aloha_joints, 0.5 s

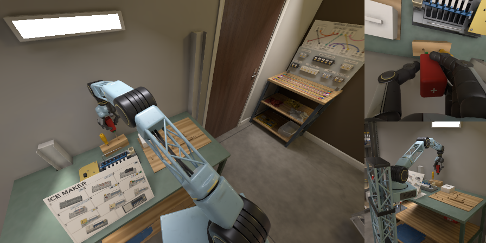R joints -33 60 -3 49 6 71 -87, 817 498 242, -2 6 -100, -46 89 6, 36, tips 0 -23 174, 30 18 176, 0 36 180, -30 18 176. Torso joints 632. Base. Camera 21 183 928, 70 -17 -69, -24 -97 0
[-0.582, 1.041, -0.045, 0.861, 0.105, 1.231, -1.521, 0.24, 0.000, -0.023, 0.174, 0.030, 0.018, 0.176, 0.000, 0.036, 0.180, -0.030, 0.018, 0.176, 0.632, 0.000, 0.000, 0.000]

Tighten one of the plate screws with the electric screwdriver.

[-0.711, 0.862, -0.033, 1.097, 0.098, 1.158, -1.394, 0.14, 0.000, -0.013, 0.170, 0.030, 0.020, 0.176, 0.000, 0.011, 0.173, -0.030, 0.020, 0.176, 0.632, 0.000, 0.000, 0.000]
